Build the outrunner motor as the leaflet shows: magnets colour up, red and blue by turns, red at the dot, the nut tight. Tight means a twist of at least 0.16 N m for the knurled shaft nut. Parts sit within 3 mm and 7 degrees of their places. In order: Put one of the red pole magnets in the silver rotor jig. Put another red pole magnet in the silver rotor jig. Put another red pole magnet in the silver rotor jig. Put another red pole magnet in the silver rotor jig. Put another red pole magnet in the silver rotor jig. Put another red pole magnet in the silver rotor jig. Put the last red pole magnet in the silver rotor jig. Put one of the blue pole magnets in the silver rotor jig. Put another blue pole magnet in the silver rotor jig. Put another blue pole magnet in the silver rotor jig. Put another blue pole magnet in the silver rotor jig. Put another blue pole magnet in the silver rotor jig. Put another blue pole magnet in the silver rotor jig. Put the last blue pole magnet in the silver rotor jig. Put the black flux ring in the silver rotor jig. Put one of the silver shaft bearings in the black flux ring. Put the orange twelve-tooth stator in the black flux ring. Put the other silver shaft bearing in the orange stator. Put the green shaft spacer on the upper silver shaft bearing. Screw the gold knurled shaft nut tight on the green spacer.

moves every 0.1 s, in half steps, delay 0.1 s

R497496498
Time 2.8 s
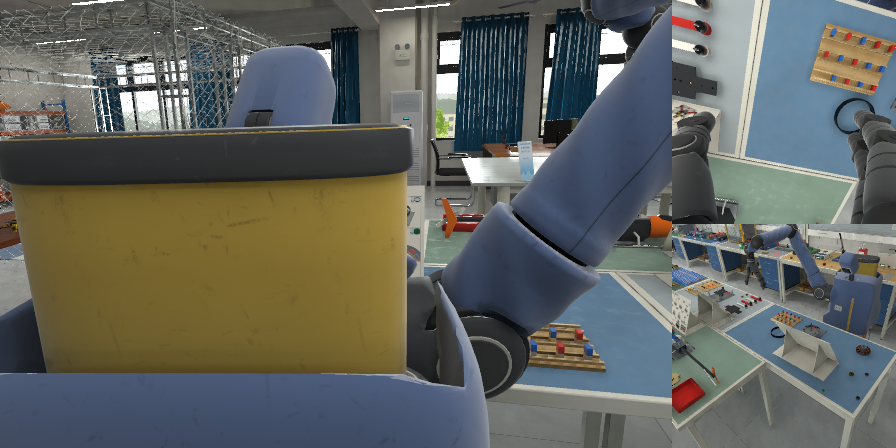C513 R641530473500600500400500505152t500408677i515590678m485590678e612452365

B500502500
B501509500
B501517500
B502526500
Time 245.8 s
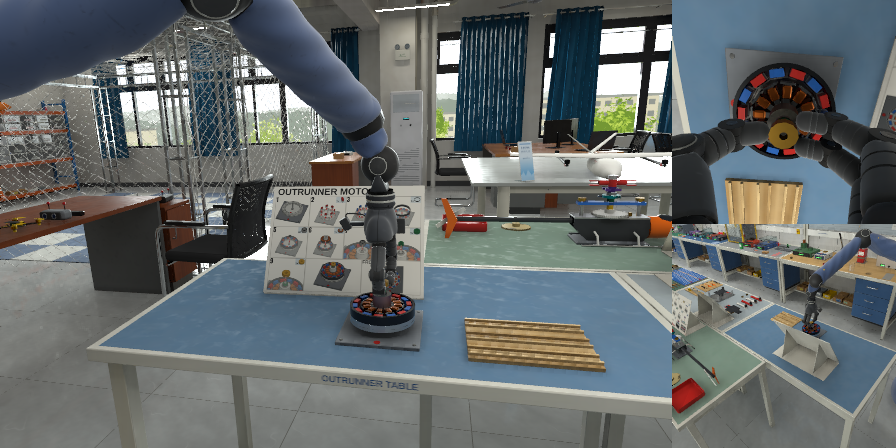C513 R519589477500600500512500599026t500474659i515521659m485522659e459454396

R499496502500394500500i500501500
R499498502502394501500t500501500
R500496500500392500500
R500496500500390500500
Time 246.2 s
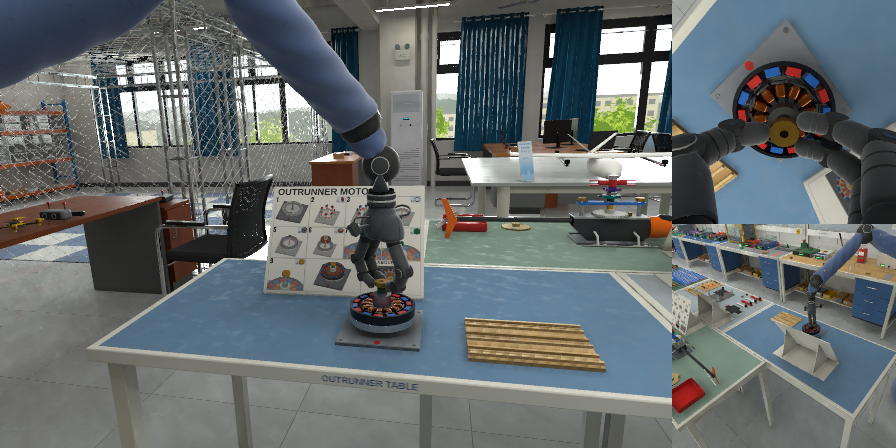C513 R519589478500600500437500578025t500474658i515522660m485522659e456445403

R499496502500388500500
R499496502502388501500
R497496500502390501500
R497496500501390498500
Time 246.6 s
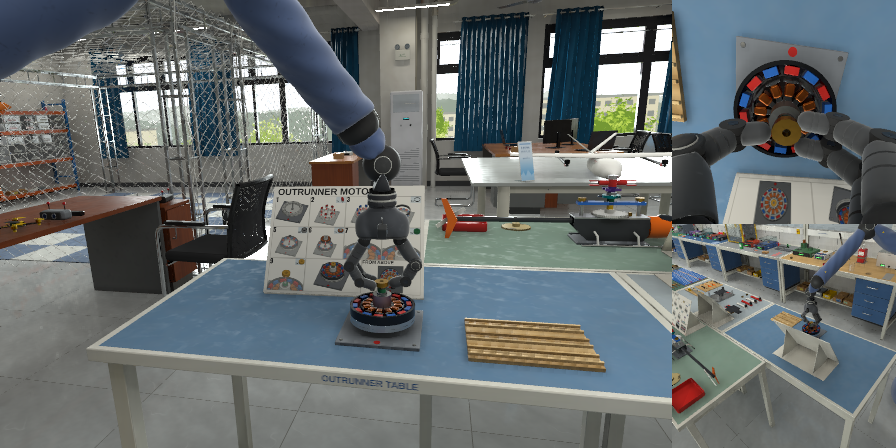C513 R519589478500600500400500506026t500475659i515524660m485522659e452436413

R497496500501390498500
R497496500502390501500i500498499e486488552
R498496499502390501500
R498498499502390501500
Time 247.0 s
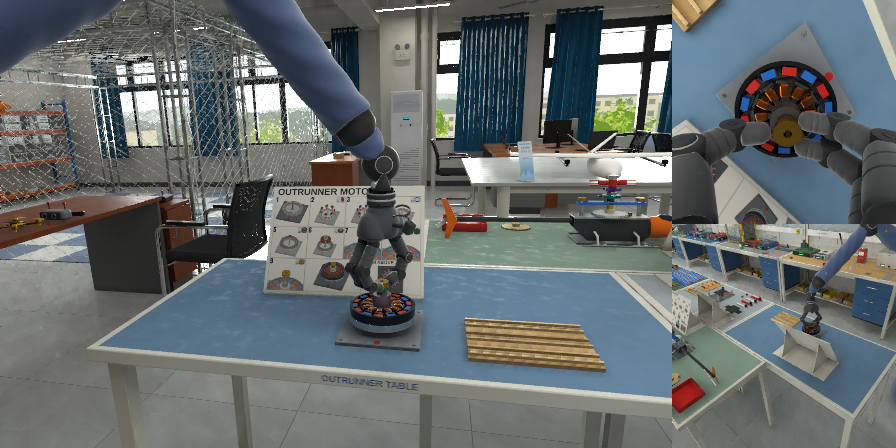C513 R519589478500600500428500431026t500475659i515524660m485522659e447429424

R496498499500390500500
R496496499501390498500i500498499
R497496498503390500500
R497496498502388501500
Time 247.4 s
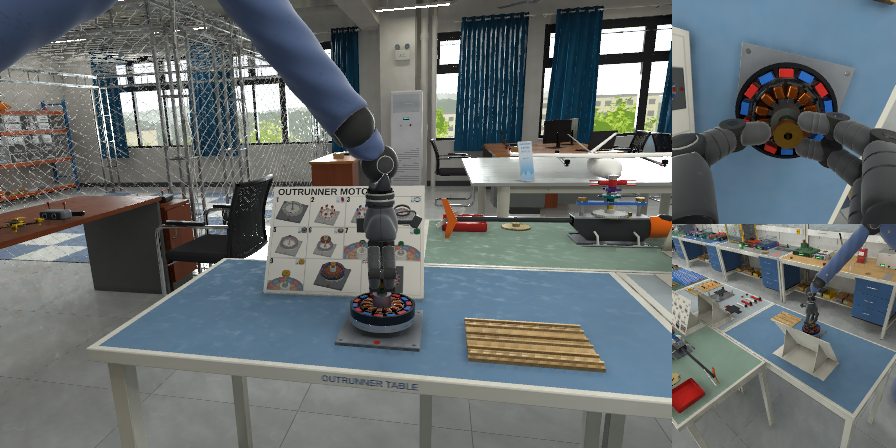C513 R518589479501600500502500400025t500475659i515523659m485523659e441424436

R497496498500388500500t500504500i500497501m500501501
R497496498500390500500t500505500i500496501e487514558
R497496498502398501500t500505500i500501501
R498498496502436501500t500500499i500501500m500499500
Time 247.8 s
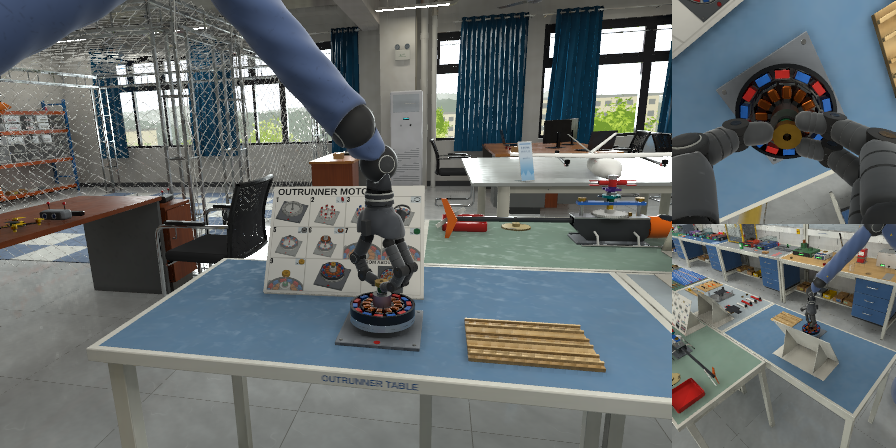C513 R518589478500600500575500434021t500478659i515520660m485524660e436423449

R500496497500476500500t500500499i500499499m500498499
R500496497t500502498i500497499m500496499
Ri500497499
Rt500502499m500498499
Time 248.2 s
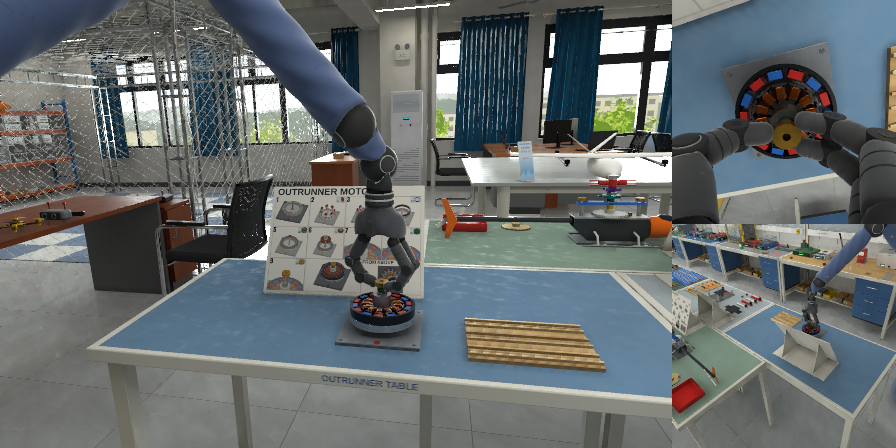C513 R518589478500600500587500450020t500478658i515520659m485522660e434423454

Rm500498499
R500496497t500502499
Rt500503499m500497499
Ri500498500
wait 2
R498496499500546500500
R500496500500592500500
R500496500501610498500i500499499
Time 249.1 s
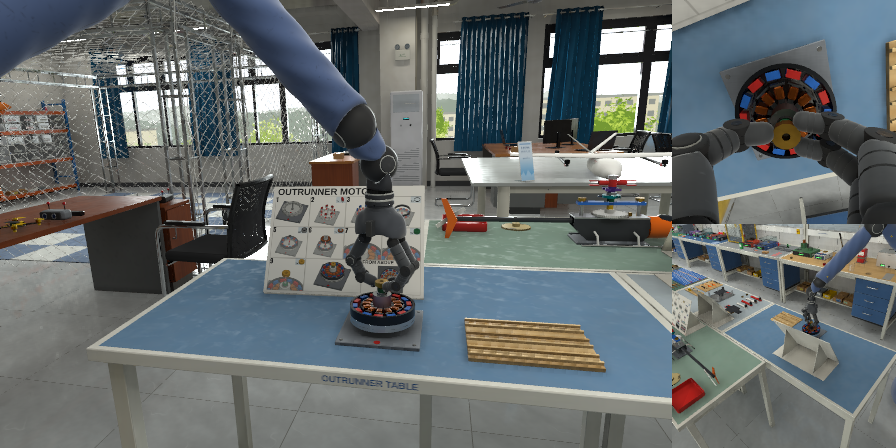C513 R518589478500600500579500439019t500479658i515518660m485522660e435423452

R500496500501612498500t500504499i500498499m500497499
R500496500500612500500
R500498500500610500500t500504498
R500498500500610500500i500497498m500496498e536534444
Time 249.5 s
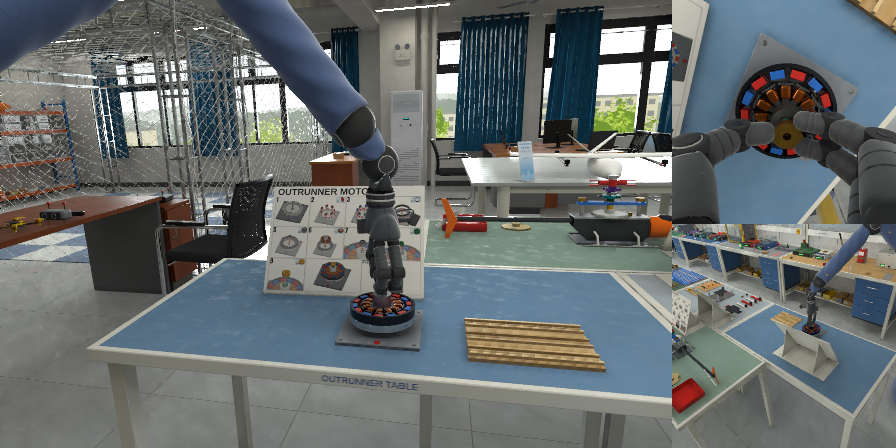C513 R519589478500600500509500400018t500480658i515519660m485522660e440424438

R498498499500610500500
R498498499500610500500
R497498500498612499500m500496499
R497498500498612499500
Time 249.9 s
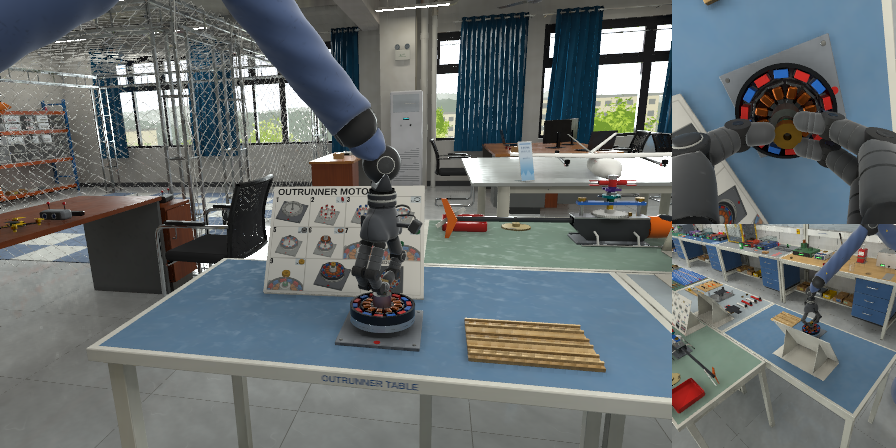C513 R519589478500600501433501426018t500480658i515519659m485521660e446428425

R497498500499610502500
R499498502499610502500
R498498503498610499500
R496498502498610499500
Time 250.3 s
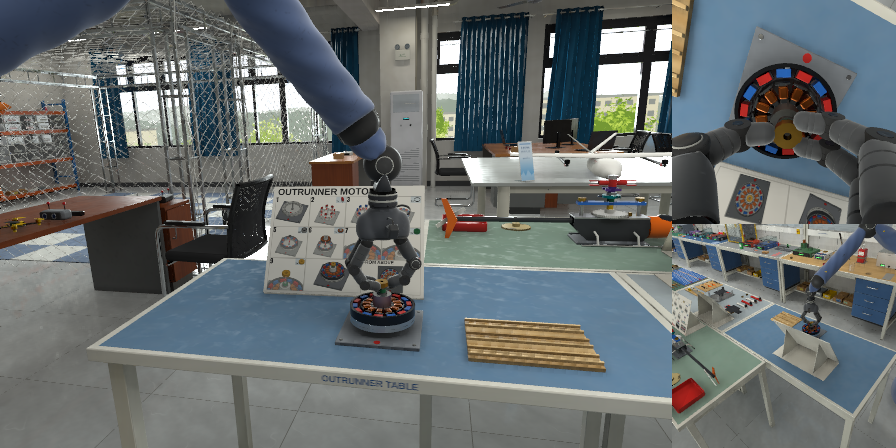C513 R519589477499600501400499500018t500480658i515519659m485521660e451434413

R498498503498610499500e526558467
R498498503498612499500
R496498505500612500500
R496498505499608502500
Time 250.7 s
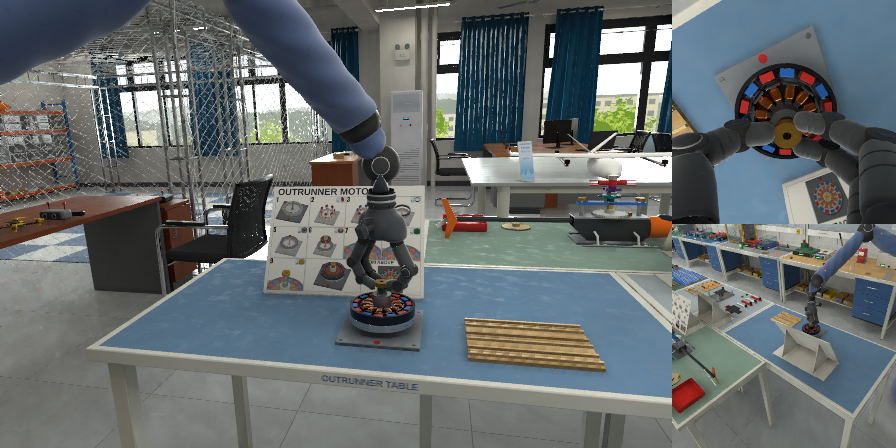C513 R519589477500600501425500566018t500480658i515519659m485520660e455444403

R498498503499606502500
R498498506498606499500
R498498506498606499500
R496498505500606500500
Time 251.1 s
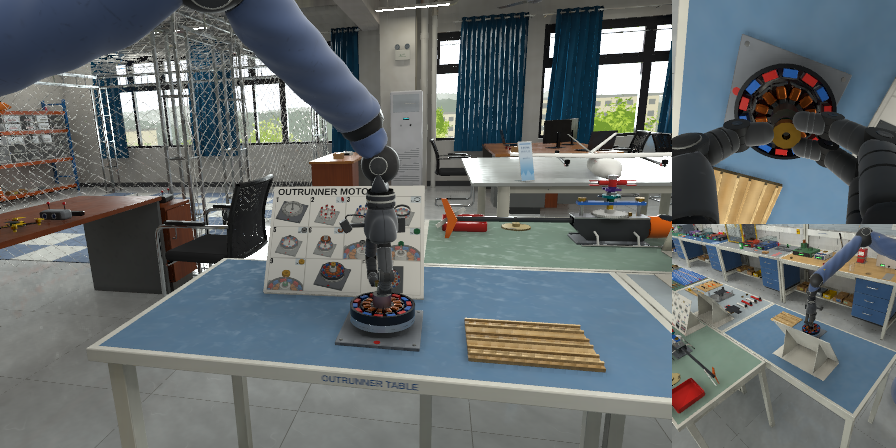C513 R518589477500600501506499600018t500479658i515518659m485520660e458453395

R496498505500604500500
R499498504499604502500
R498498506499602502500
R498498506498600499500
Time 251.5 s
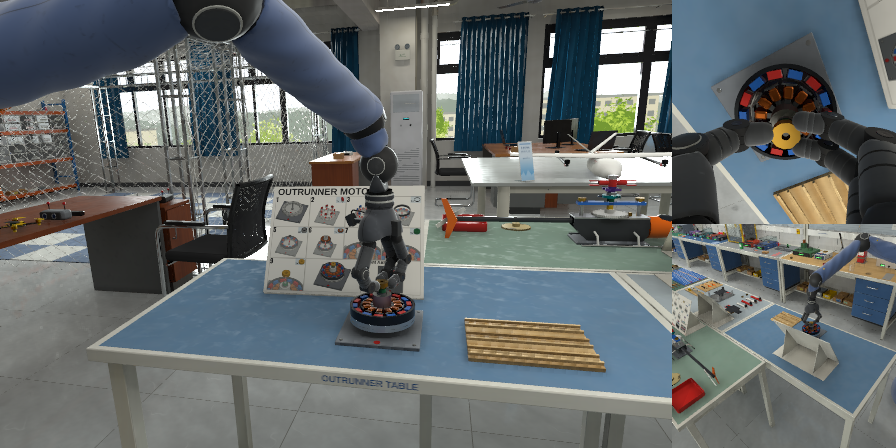C513 R518589477500600501575500566018t500478658i515518659m485519659e461462391

R496496505498600499500e512552501
R499498504498586499500t500503499i500499500m500499500
R499498504500550500500t500501500i500499500m500499500
R498496503500502500500t500498500i500501500m500501500
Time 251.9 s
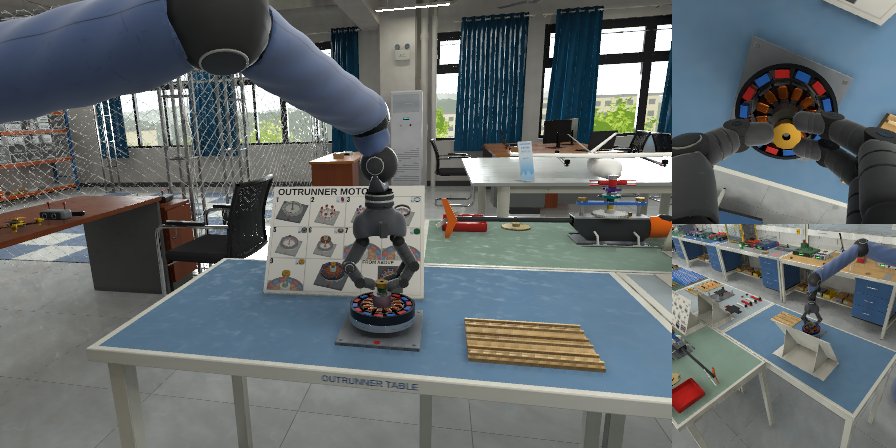C513 R518589477500600500600500501018t500479658i515518659m485520660e462471388

R499498502500448500500t500497500i500503500m500502500
R499498502498412499500m500503500
R500496500498400499500t500498500
R498496499500398500500
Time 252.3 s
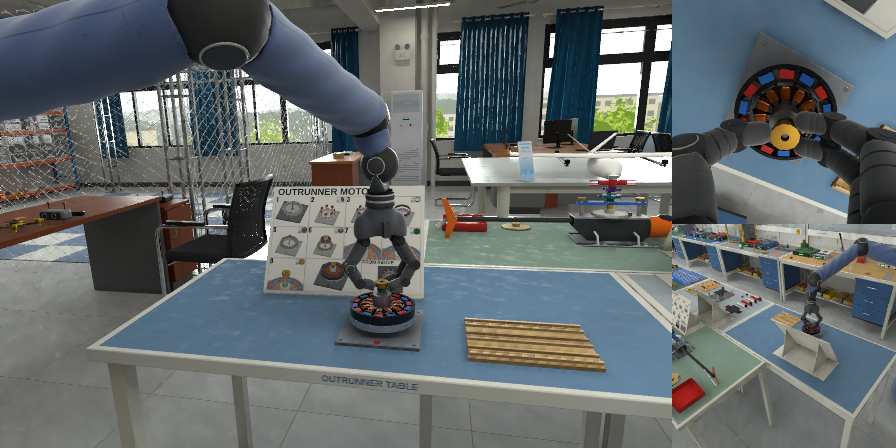C513 R518589477500600500596500528023t500476658i515520659m485522660e462468389

R500496497502396501500
R501496496502396501500
R501496498500394500500e494470532
R501496498501394498500
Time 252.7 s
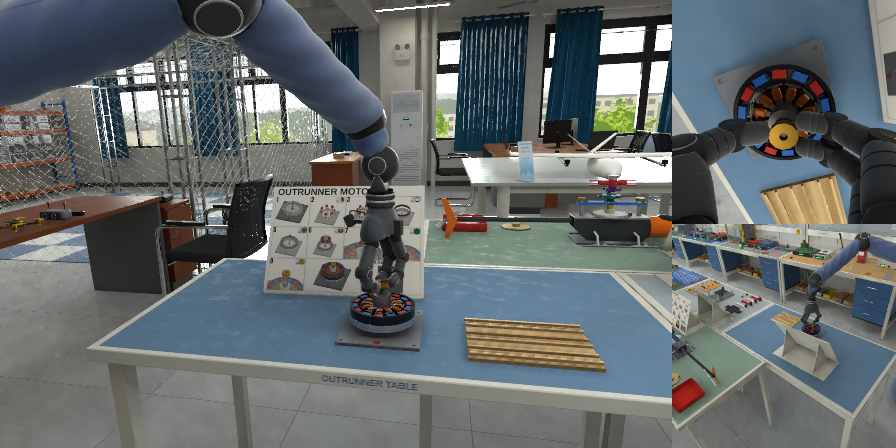C513 R518589477500600500549500587025t500474659i515521659m485523660e460458394

R500498500500394500500t500501499
R500498500500396500500
R499498502502394501500t500501500i500501500
R500496500502390501500
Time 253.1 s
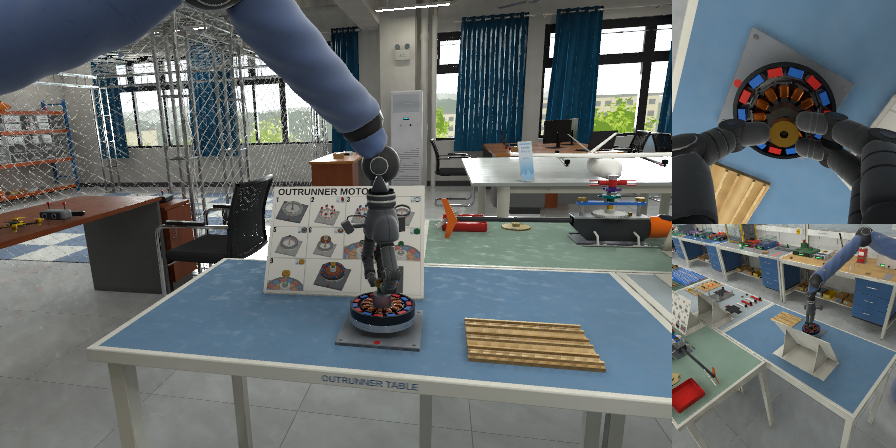C513 R519589477500600500473500596025t500475658i515521659m485523660e457449400

R500496500500390500500
R499496502501390498500
R499496502501390498500
R497496500500390500500
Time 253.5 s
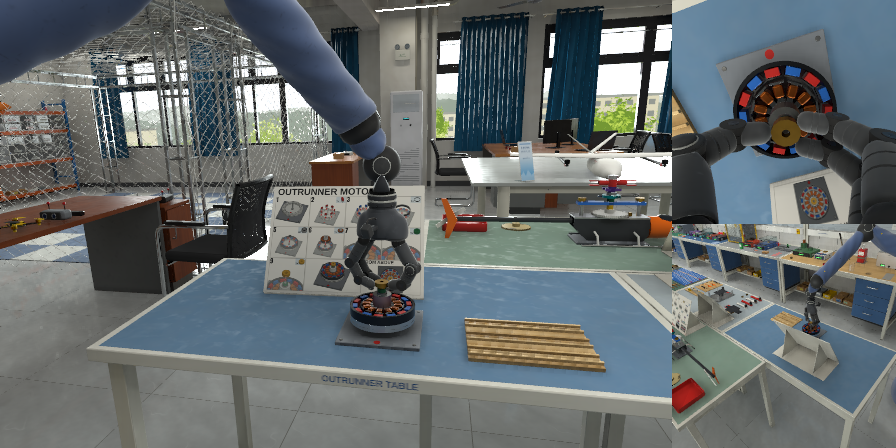C513 R519589478500600500411500546025t500475658i515522659m485523660e453440408

R497496500502390501500
R497496500502390501500
R497496500502388501500e485486554
R497496500501388498500i500498499
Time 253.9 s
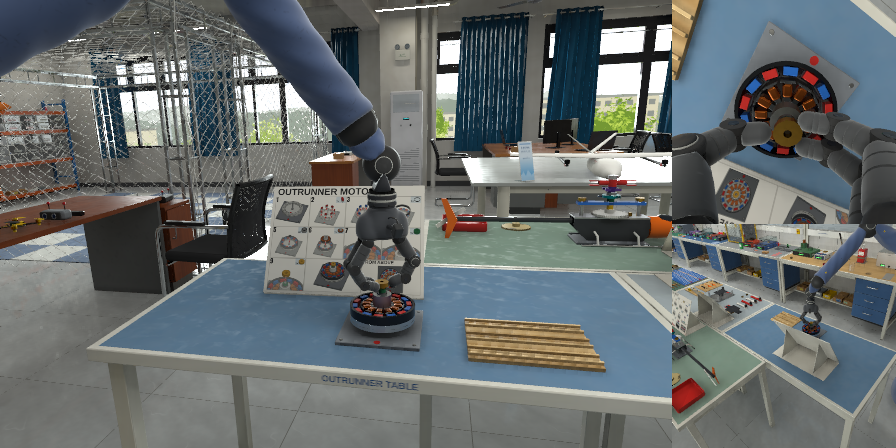C513 R519589478500600500406500466025t500475658i515523660m485523660e449432419

R498496499501390498500
R496496499500390500500
R496498499502390501500i500498499
R496498499502390501500
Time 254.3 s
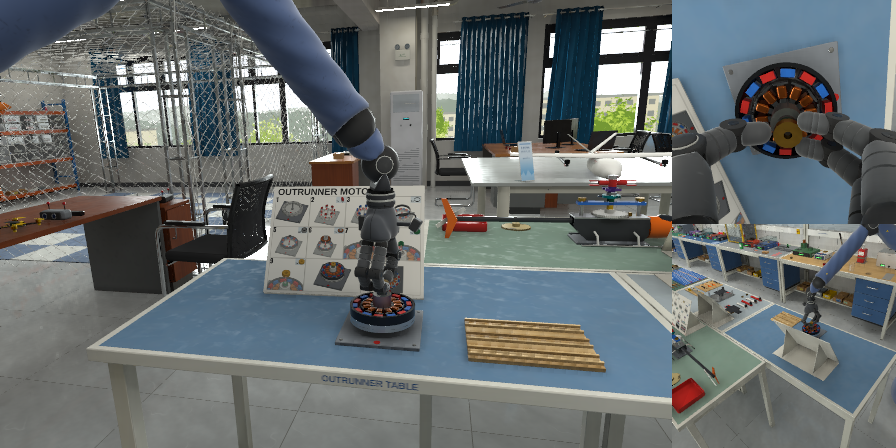C513 R519589478500600499462500407025t500475658i515522659m485523660e443426431

R497496498502390501500
R497496498500390500500t500501500i500501501m500499500
R498496496500390500500t500505500m500499500e487510558
R498496496502390501500i500502501m500499500
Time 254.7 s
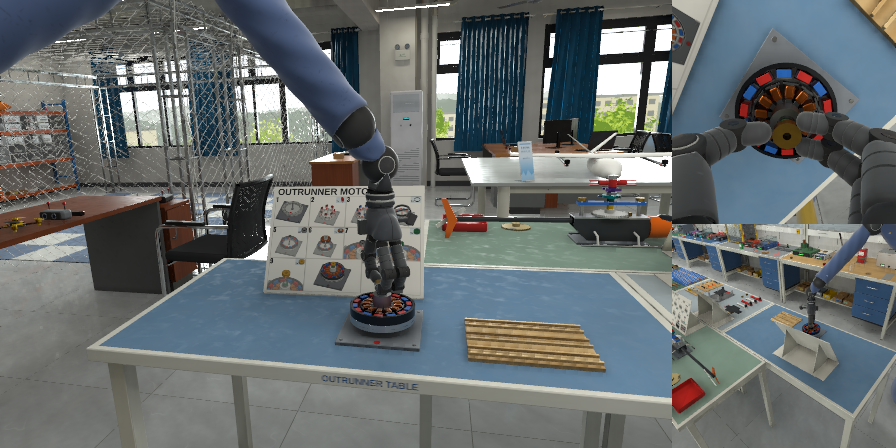C513 R518589478500600500543500410025t500476658i515522659m485523660e438423444

R498496496502418501500t500504500m500501500
R498496496500462500500t500499499i500499500m500499499
R500496497t500501499i500497500m500497499
Rt500503498i500496499m500495499
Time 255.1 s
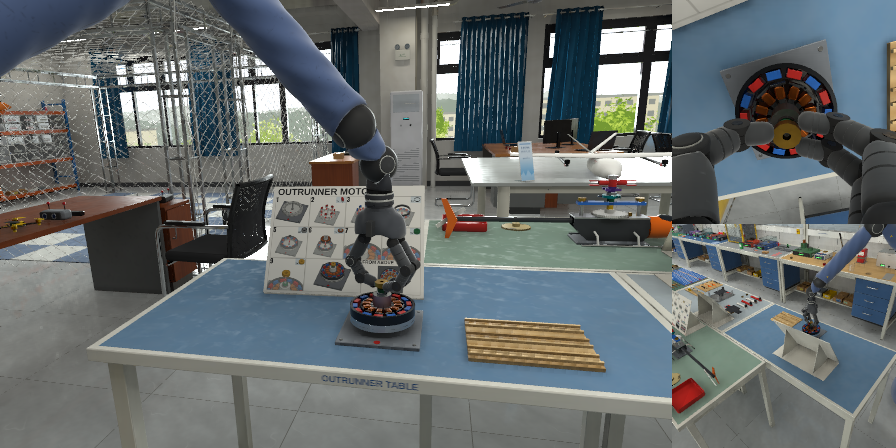C513 R518589478500600499585499448022t500479659i515523660m485523660e435423453

Rt500503498m500497499
R498496499503530500500t500504498m500497499
R500496500503574500500
R501496498500602500500i500498500m500497499
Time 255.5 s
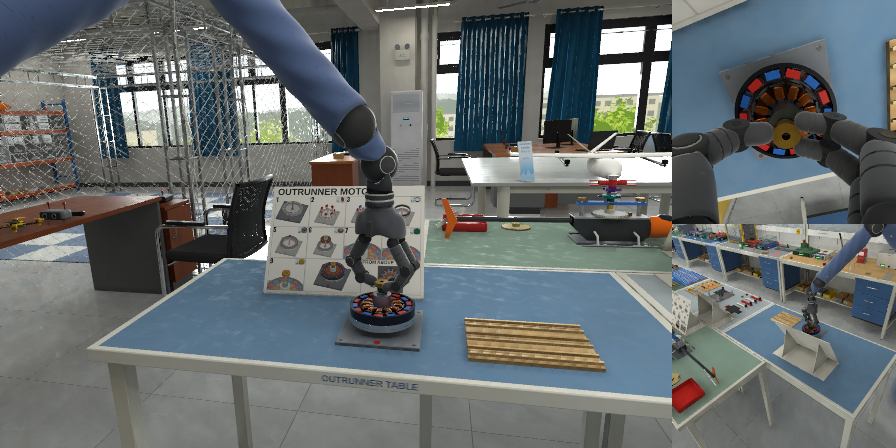C513 R518589478500600500581500441019t500479658i515520659m485521660e435423451

R501498498500610500500
R500498500500612500500t500504498m500496499
R500498500500612500500e534530443
R500498500498610499500t500504499i500498499
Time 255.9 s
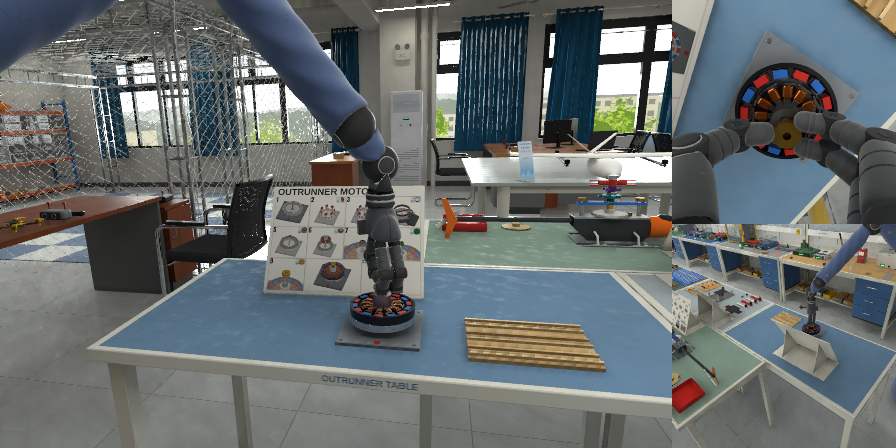C513 R518589478500600501515501401018t500479658i515519659m485521659e440424439

R500498500498610499500
R500498500500610500500
R498498499500610500500
R498498499500610500500
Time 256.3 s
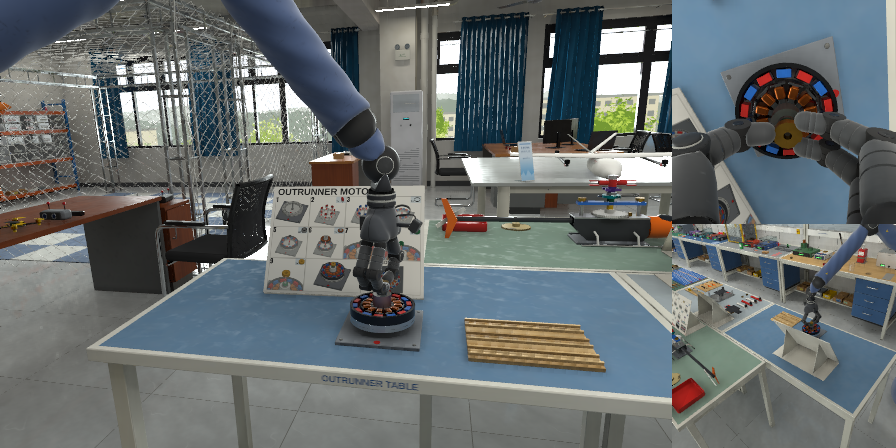C513 R519589478500600501437501422018t500480658i515520659m485521660e446428426

R497498500500612500500e532550456
R497498500497612500500
R497498500497610500500
R496500502498610499500
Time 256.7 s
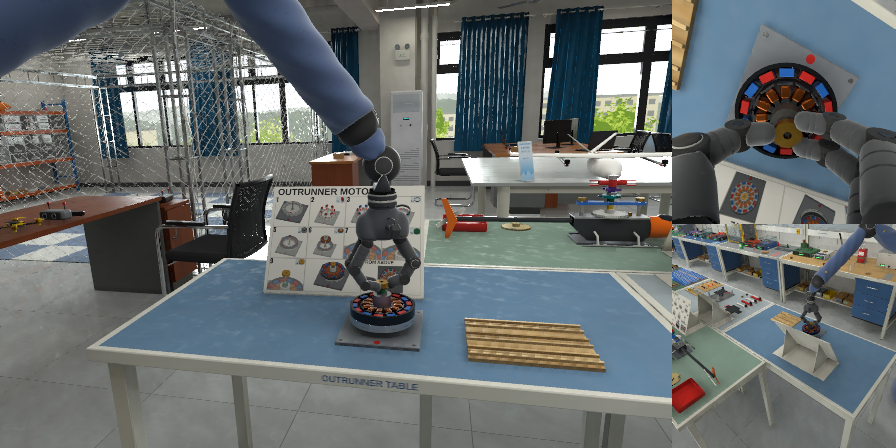C513 R519589477500600501400500494018t500480658i515520659m485521660e451435414

R496498502498610499500
R496498502500610500500
R498500503500610500500
R498498503500610500500
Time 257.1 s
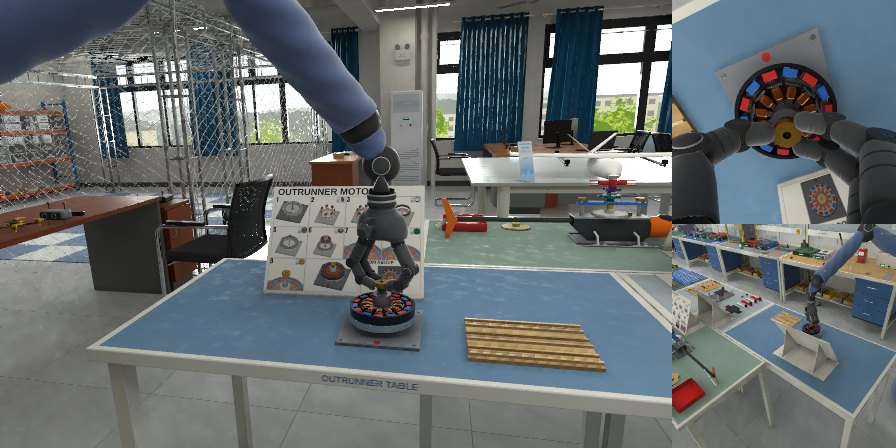C513 R519589477500600501428500569018t500480658i515519659m485520660e455443404

R496498505497608500500
R496500505497606500500e521560488
R496498505498604499500
R496498505500606500500
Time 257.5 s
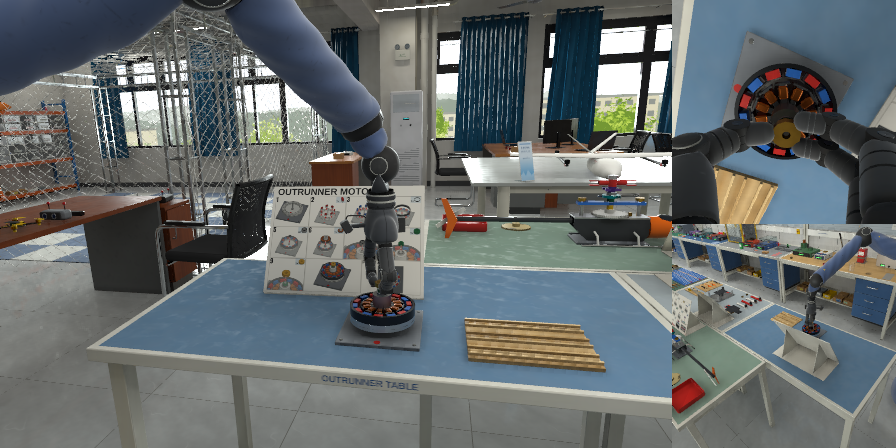C513 R519589477500600500500500600018t500479658i515519659m485519659e458453396

R496498505500606500500
R498498506498604499500
R498498506498602499500
R498498506500602500500
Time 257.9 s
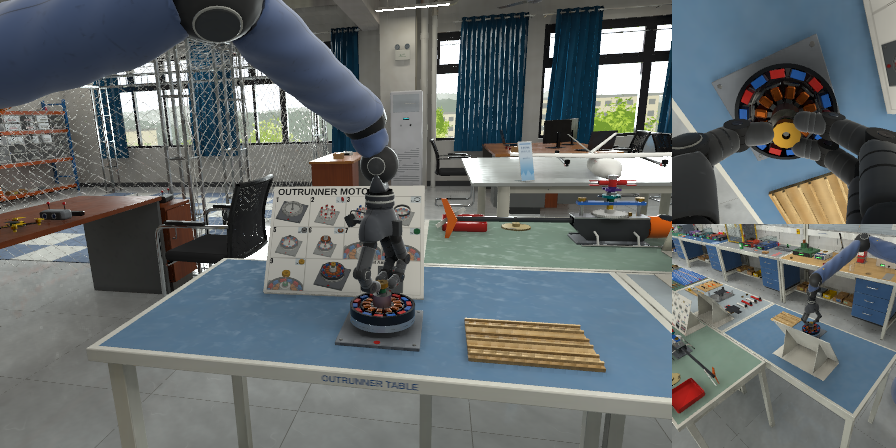C513 R518589477500600500571500571018t500479658i515519659m485519659e461462391

R498498506500602500500
R498498506498596499500t500504498m500499499
R498498506498564499500t500501500i500499500m500499500e507534510
R499498504500522500500t500499500i500501500m500501500
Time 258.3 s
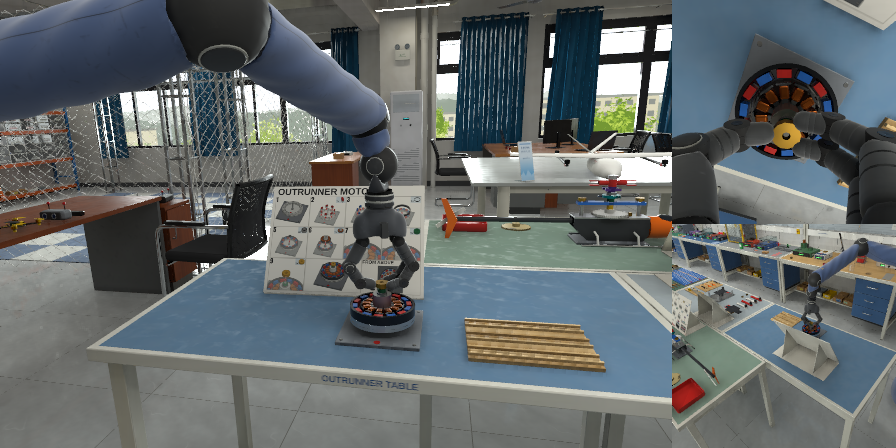C513 R518589477500600501599500512018t500479658i515519659m485520659e462470388

R499498502500470500500t500498500i500502500m500502500
R499498502500424500500t500497500i500503500m500503500
R498498499500402500500m500502500
R498496499500396500500
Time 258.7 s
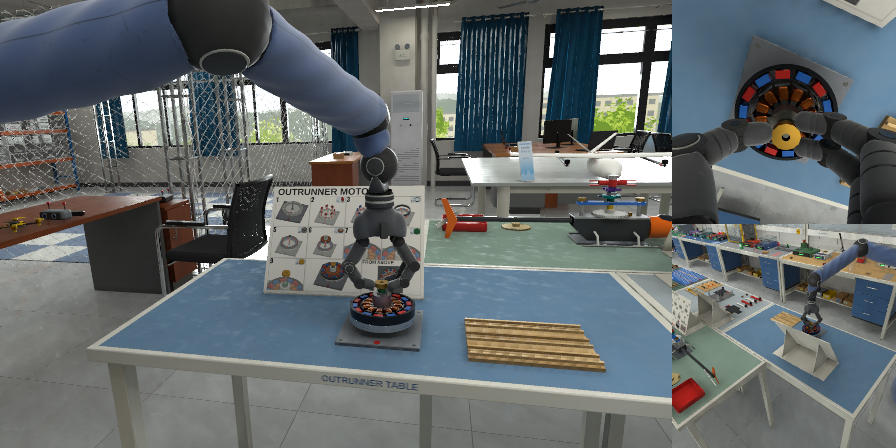C513 R518589477500600500598500519022t500477658i515521659m485522660e462469388

R500496497500394500500e496470529
R501496498500396500500
R501498498501396498500
R500498500500396500500
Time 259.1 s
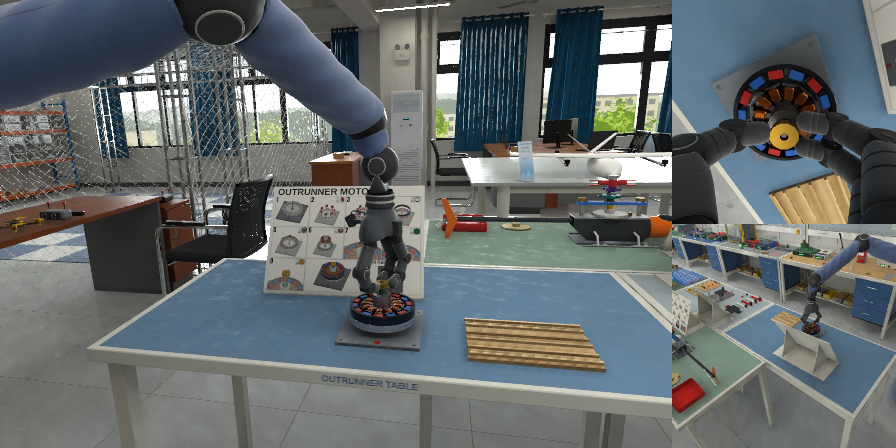C513 R518589477500600500557500582025t500475659i515522659m485523660e460461392

R501496498500396500500
R500496500502396501500
R500496500502396501500
R499496502500396500500
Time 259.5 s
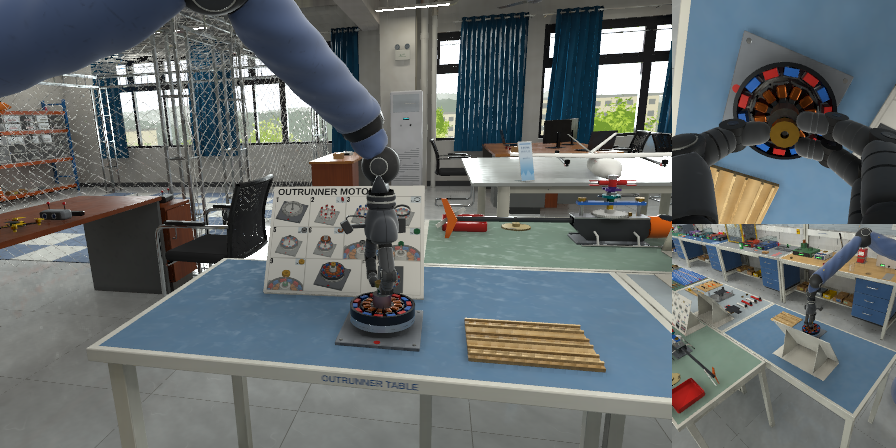C513 R519589477500600500483500599025t500475659i515522659m485523660e458451398

R499496502500396500500
R499496502500396500500
R500496500503396500500
R499496502503396500500
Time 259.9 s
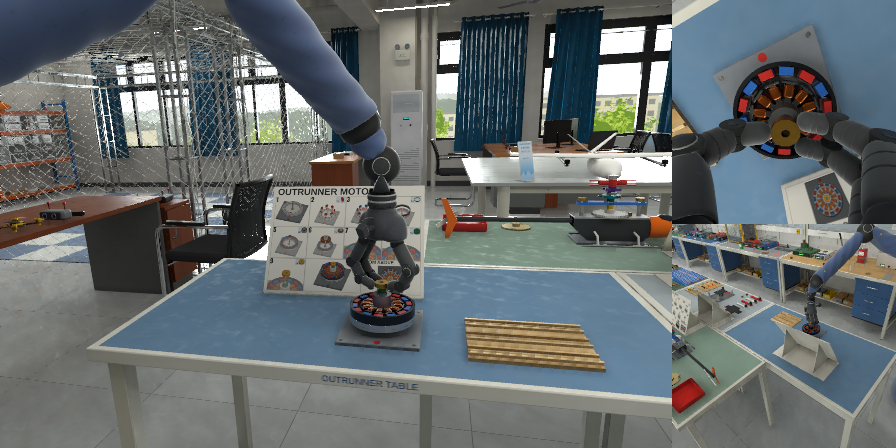C513 R519589478500600499418500558025t500475659i515522659m485523660e454442407

R498496499500396500500e488482546
R497498500500396500500
R499498502502396501500
R497496500502396501500i500498499
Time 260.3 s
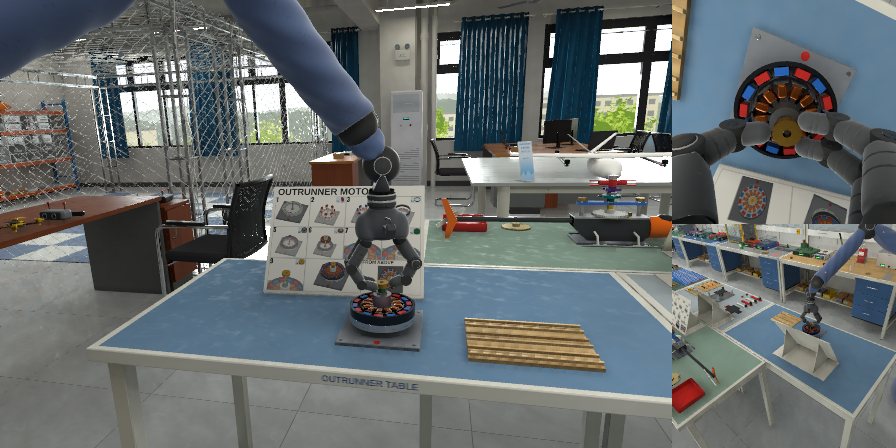C513 R519589478500600500401500484026t500475659i515523659m485523660e451434415

R497496500501396498500
R497496500501396498500t500504500i500500501m500498500
R496496499502396501500t500505500i500501501m500495500
R497496498502400501500m500500501
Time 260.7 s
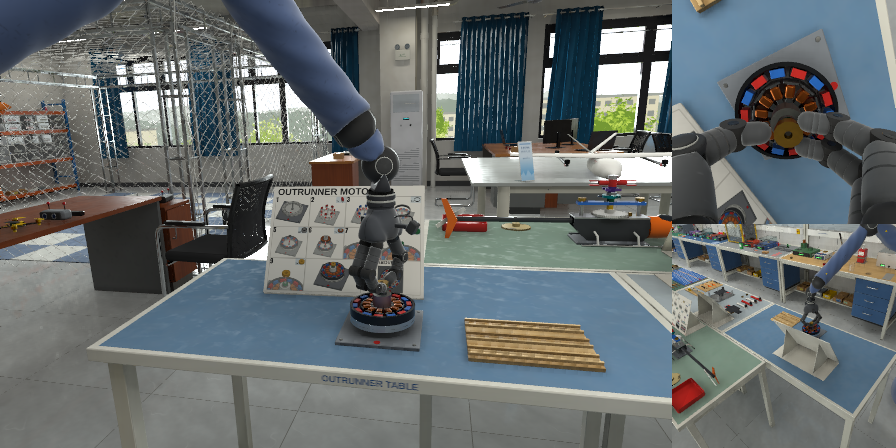C513 R519589478500600500441500419025t500476658i515523659m485523660e446428427

R500496497500432500500t500499500m500501500
R500498497500472500500t500500499i500498499m500498499
Rt500502498i500496499m500496498
Ri500497499
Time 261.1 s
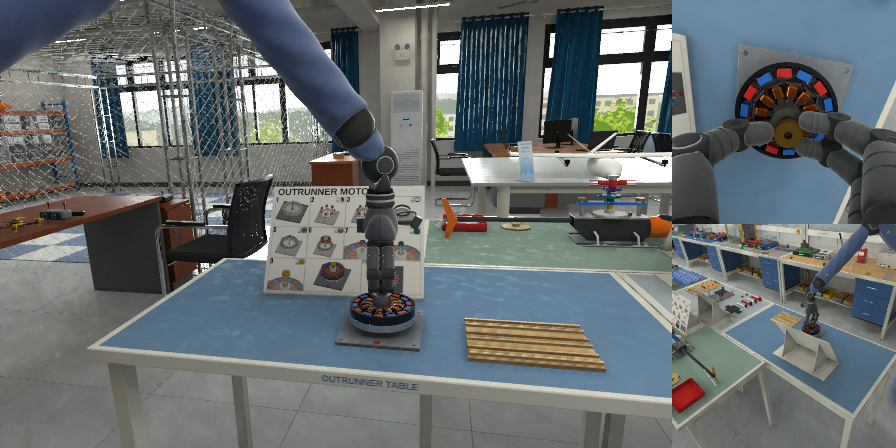C513 R519589478500600499488499401023t500478659i515524660m485523660e442425435

R498496499503504500500t500502499m500497499
R498496499501536498500t500504498i500497499m500496498
R500496500500578500500t500506497i500495498m500494498
R501496498500604500500t500507497
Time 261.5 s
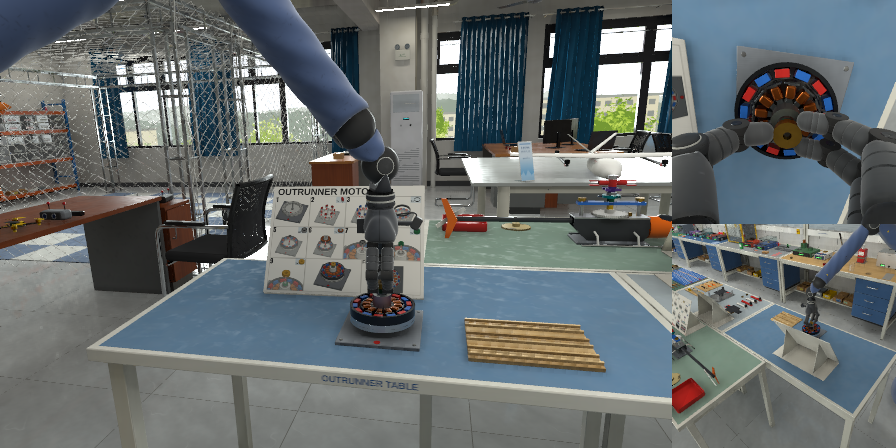C513 R519589478500600500478500402021t500478658i515522660m485522660e443425432

R501496498500610500500i500494497m500493497
R500496500500610500500t500508496i500494497m500492497e533546452
R498496499500608500500i500493497m500491496
R498496499498608499500t500509495i500492497m500490496
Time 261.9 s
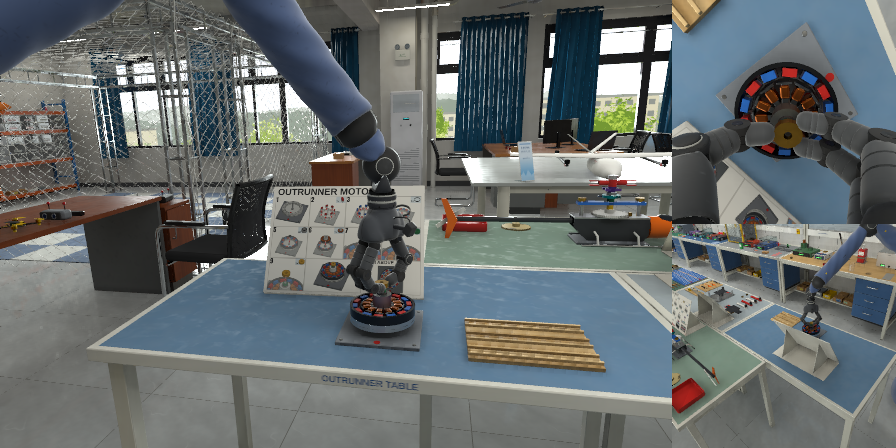C513 R519589478500600501415500447019t500480658i515521659m485521660e448431420

R498496499498610499500
R497496500500610500500
R497496500500606500500m500492497
R496496502499588502500
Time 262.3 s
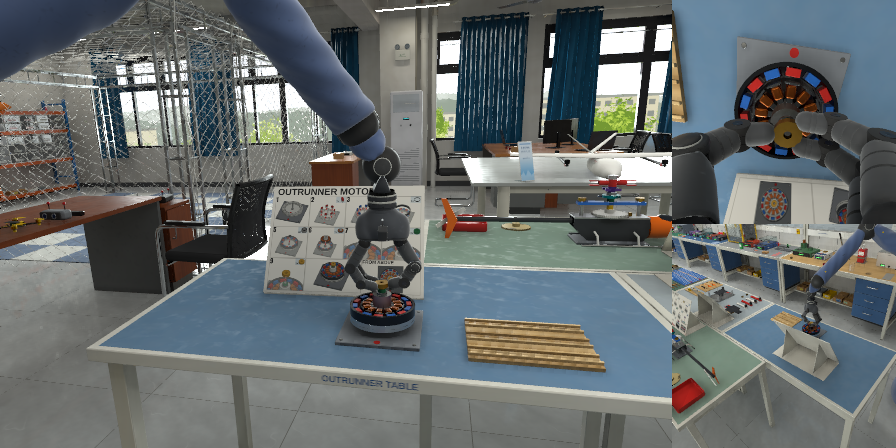C513 R519589477500600501403500525018t500480658i515521659m485520659e453438409

R496498502497564500500
R496498502498550499500
R496496505498548499500
R498496503500548500500
